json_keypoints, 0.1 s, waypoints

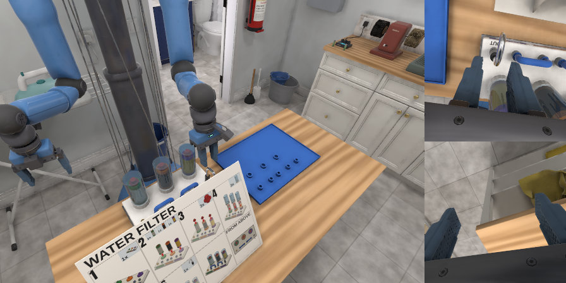R 352 -343 148, 0 0 -100, 0 100 0, 94. L 540 126 166, 18 1 -98, 16 -99 2, 32. Base. Camera 973 -104 727, -63 35 -70, 47 88 2
{"right": {"points": [351.5, -343.2, 268.0, 351.6, -400.4, 148.1, 351.7, -286.4, 147.9]}, "left": {"points": [517.9, 124.2, 284.4, 543.9, 100.1, 166.9, 535.8, 151.4, 166.1]}, "base": [0.0, 0.0, 0.000]}

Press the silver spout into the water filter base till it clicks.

{"right": {"points": [351.0, -343.3, 268.2, 351.0, -400.2, 148.1, 351.2, -286.2, 148.2]}, "left": {"points": [491.8, 138.5, 327.7, 519.2, 96.9, 209.7, 505.3, 185.7, 209.4]}, "base": [-0.1, -0.2, 0.000]}
